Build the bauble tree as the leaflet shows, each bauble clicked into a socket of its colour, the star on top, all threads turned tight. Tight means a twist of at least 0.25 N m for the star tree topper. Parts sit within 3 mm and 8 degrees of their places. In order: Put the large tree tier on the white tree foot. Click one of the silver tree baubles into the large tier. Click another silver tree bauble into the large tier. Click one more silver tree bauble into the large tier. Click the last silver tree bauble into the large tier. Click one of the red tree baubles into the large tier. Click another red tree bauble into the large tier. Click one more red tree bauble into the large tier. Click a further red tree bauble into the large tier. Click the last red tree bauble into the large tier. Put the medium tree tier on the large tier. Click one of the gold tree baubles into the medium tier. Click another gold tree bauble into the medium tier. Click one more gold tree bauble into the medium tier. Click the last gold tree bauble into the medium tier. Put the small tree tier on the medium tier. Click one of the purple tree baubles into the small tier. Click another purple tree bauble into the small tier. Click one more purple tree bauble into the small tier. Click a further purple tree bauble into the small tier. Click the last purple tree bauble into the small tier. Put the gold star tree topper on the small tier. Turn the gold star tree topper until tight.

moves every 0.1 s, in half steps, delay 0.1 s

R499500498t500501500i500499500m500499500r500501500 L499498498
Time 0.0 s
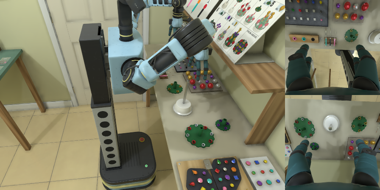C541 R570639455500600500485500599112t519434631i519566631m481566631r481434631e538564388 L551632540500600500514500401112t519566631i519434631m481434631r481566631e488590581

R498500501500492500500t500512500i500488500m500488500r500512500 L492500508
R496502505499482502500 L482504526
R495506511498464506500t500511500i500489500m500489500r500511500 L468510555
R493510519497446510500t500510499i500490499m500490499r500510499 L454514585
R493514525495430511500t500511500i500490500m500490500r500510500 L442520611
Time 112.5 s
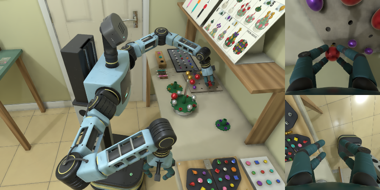C541 R514667333500600500401500515036t519474631i519526631m481526631r481474631e446645321 L610691498538592491524500597018t519517630i519483630m481482630r481518630e529633548

L384454411502616502500
L378454407502628502500
L378454409502632502500
L382452415500634504500
L386452421500632504500
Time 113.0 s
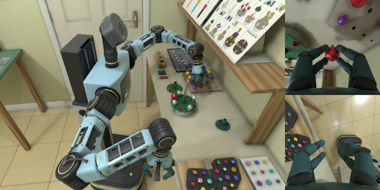C541 R514667333500600500401500515036t519474631i519526631m481526631r481474631e446645322 L587681480520593469586498551017t519516630i519483630m481482630r481517630e524631553

L399456432496620502500
L415462444494602502500
L438470459494576502500
L457480472496552502500e513494483
L475488485496530502500e508494490
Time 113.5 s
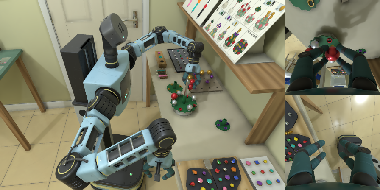C541 R514667333500600500401500515036t519474631i519526631m481526631r481474631e446645321 L569674467493593463598499481017t519516630i519483630m481482630r481517630e527631550

hold
L494498500
hold
hold
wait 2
L498518502
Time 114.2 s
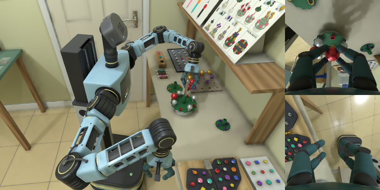C541 R514667333500600500401500515036t519474631i519526631m481526631r481474631e446645321 L567673466489592462596500472017t519516630i519483630m481482630r481517630e528630549

L498538502
L498550502502500502500
L500548502
L498540502
L498530500
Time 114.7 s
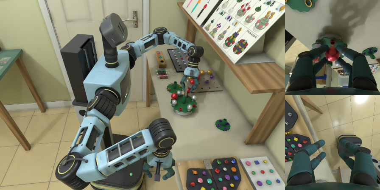C541 R514667333500600500401500515036t519474631i519526631m481526631r481474631e446645321 L567680466488592463596501472017t519516630i519483630m481482630r481517630e528632549

L498522502
L498516502
hold
hold
hold
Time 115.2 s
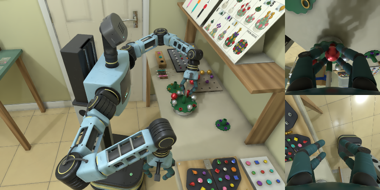C541 R514667333500600500401500515036t519474631i519526631m481526631r481474631e446645321 L567684466488592463596501472017t519516630i519483630m481482630r481517630e528634549

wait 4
L500502500
hold
L500506500
L500512498
L498516498
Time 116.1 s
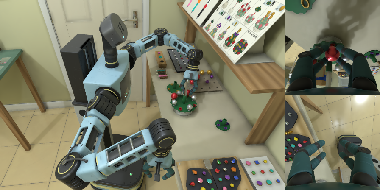C541 R514667333500600500401500515036t519474631i519526631m481526631r481474631e446645321 L567684466489592463596501472017t519516630i519483630m481482630r481517630e529634549

L498520498
L498522498500500500500
L498518498
L500508500
L500498502
